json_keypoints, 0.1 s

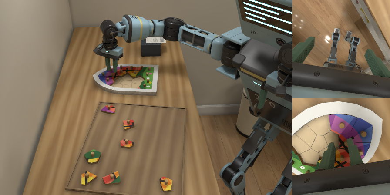R 382 -721 79, 1 0 -100, 37 -93 0, 27. L 350 107 289, 0 0 -100, 0 -100 0, 110. Base. Camera 1142 413 915, -52 -61 -60, -75 66 -1
{"right": {"points": [380.8, -721.0, 199.0, 373.0, -699.4, 78.9, 390.5, -743.0, 79.1]}, "left": {"points": [349.5, 107.0, 409.4, 349.6, 41.9, 289.4, 349.5, 171.9, 289.3]}, "base": [0.0, 0.0, 0.000]}

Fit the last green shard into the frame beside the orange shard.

{"right": {"points": [411.4, -685.1, 200.5, 402.7, -663.8, 80.4, 421.9, -706.6, 80.6]}, "left": {"points": [349.7, 107.1, 409.3, 349.8, 42.0, 289.4, 349.7, 172.0, 289.2]}, "base": [0.1, 0.0, 0.000]}
